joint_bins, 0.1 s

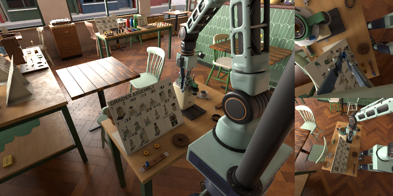R joints 7 14 -12 120 4 47 75, 402 -124 265, -1 0 -100, -99 12 1, 13. Torso joints 422. Base. Camera -136 486 734, 68 -46 -57, -58 -82 -3

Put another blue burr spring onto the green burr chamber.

132 132 124 115 129 137 129 15 128 128 128 128
